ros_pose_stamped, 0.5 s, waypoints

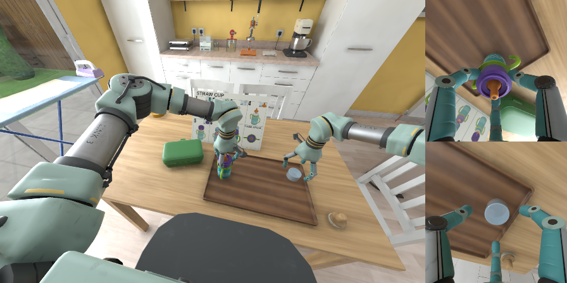R 567 -285 79, -1 -1 -100, -10 -100 1, 93, tips 0 -54 147, 47 27 147, -48 27 147. L 511 49 117, 0 0 -100, -99 15 0, 55, tips 0 32 146, 33 -20 145, -31 -19 145. Base. Camera 108 16 612, 71 15 -69, 21 -98 0
right_pose: {position: {x: 0.5665, y: -0.2848, z: 0.0789}, orientation: {x: 0.999, y: -0.048, z: -0.004, w: 0.005}}
right_gripper: {position: 0.0931}
right_thumb: {thumb_x: 0.0000, thumb_y: -0.0544, thumb_z: 0.1465}
right_index: {index_x: 0.0468, index_y: 0.0272, index_z: 0.1470}
right_middle: {middle_x: -0.0479, middle_y: 0.0273, middle_z: 0.1466}
left_pose: {position: {x: 0.5113, y: 0.0485, z: 0.1167}, orientation: {x: -0.651, y: 0.759, z: -0.001, w: 0.000}}
left_gripper: {position: 0.0553}
left_thumb: {thumb_x: 0.0000, thumb_y: 0.0324, thumb_z: 0.1458}
left_index: {index_x: 0.0330, index_y: -0.0200, index_z: 0.1452}
left_middle: {middle_x: -0.0308, middle_y: -0.0186, middle_z: 0.1455}
base: {forward: 0.0000, left: 0.0000, turn_left: 0.000}

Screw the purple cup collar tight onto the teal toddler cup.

right_pose: {position: {x: 0.5660, y: -0.2864, z: 0.0384}, orientation: {x: 0.999, y: -0.049, z: -0.001, w: 0.003}}
right_gripper: {position: 0.0756}
right_thumb: {thumb_x: 0.0000, thumb_y: -0.0447, thumb_z: 0.1465}
right_index: {index_x: 0.0402, index_y: 0.0228, index_z: 0.1470}
right_middle: {middle_x: -0.0399, middle_y: 0.0225, middle_z: 0.1466}
left_pose: {position: {x: 0.5115, y: 0.0488, z: 0.1149}, orientation: {x: -0.651, y: 0.759, z: -0.001, w: 0.000}}
left_gripper: {position: 0.0644}
left_thumb: {thumb_x: 0.0000, thumb_y: 0.0379, thumb_z: 0.1459}
left_index: {index_x: 0.0370, index_y: -0.0231, index_z: 0.1455}
left_middle: {middle_x: -0.0355, middle_y: -0.0209, middle_z: 0.1461}
base: {forward: -0.0001, left: -0.0001, turn_left: 0.000}
